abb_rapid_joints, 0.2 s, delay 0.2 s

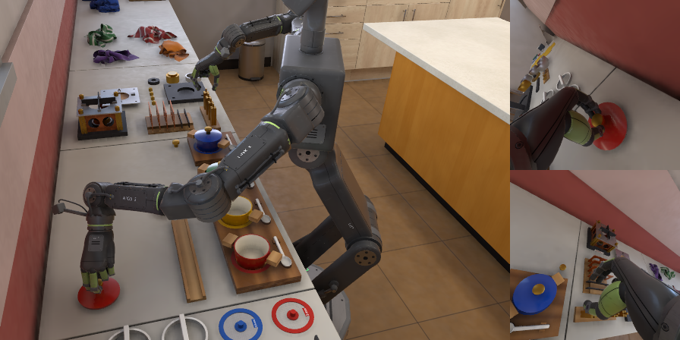R joints 35 91 -38 135 61 -62 52, 384 -333 228, -1 0 -100, 100 0 -1, 42, tips 15 18 124, 23 75 125, 6 76 125, -10 40 66, -22 39 60. L joints 55 48 -67 66 37 -94 117, 507 491 47, -1 1 -100, 16 -99 -1, 19, tips 16 -29 124, 23 -63 125, 6 -63 125, -10 -43 56, -22 -42 51. Torso joints 458. Base. Camera 70 1233 936, 6 -83 -56, -99 -10 4
T_ROB_R: MoveAbsJ [35.1,91.2,-38.2,134.6,61.0,-62.0,51.5], vmax, fine, tool0;
T_ROB_R: g_MoveTo 42.0;
T_ROB_R: Set_thumb [14.8,18.4,124.2];
T_ROB_R: Set_index [23.5,75.2,125.1];
T_ROB_R: Set_middle [6.0,75.6,125.4];
T_ROB_R: Set_ring [-10.1,40.3,65.7];
T_ROB_R: Set_little [-21.6,38.7,59.6];
T_ROB_L: MoveAbsJ [54.8,47.8,-66.5,65.8,36.8,-94.3,116.8], vmax, fine, tool0;
T_ROB_L: g_MoveTo 19.1;
T_ROB_L: Set_thumb [15.5,-28.7,123.8];
T_ROB_L: Set_index [22.9,-63.0,125.4];
T_ROB_L: Set_middle [5.7,-62.5,124.8];
T_ROB_L: Set_ring [-10.0,-42.6,55.9];
T_ROB_L: Set_little [-21.9,-42.0,51.0];
Set_torso [457.8];
Set_base [0.0,0.0,0.0];

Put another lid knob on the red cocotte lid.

T_ROB_R: MoveAbsJ [35.1,91.0,-38.1,134.6,61.0,-62.1,51.5], vmax, fine, tool0;
T_ROB_R: g_MoveTo 42.2;
T_ROB_R: Set_thumb [14.9,18.3,124.2];
T_ROB_R: Set_index [23.6,76.1,125.1];
T_ROB_R: Set_middle [5.9,76.3,125.4];
T_ROB_R: Set_ring [-10.2,40.2,65.8];
T_ROB_R: Set_little [-21.3,38.7,59.6];
T_ROB_L: MoveAbsJ [53.4,51.0,-67.4,70.9,35.6,-89.8,111.9], vmax, fine, tool0;
T_ROB_L: g_MoveTo 4.4;
T_ROB_L: Set_thumb [17.5,-49.2,117.3];
T_ROB_L: Set_index [21.9,-51.0,121.4];
T_ROB_L: Set_middle [5.6,-52.1,120.6];
T_ROB_L: Set_ring [-10.4,-42.1,56.5];
T_ROB_L: Set_little [-21.5,-42.0,50.9];
Set_base [0.1,-0.1,0.0];
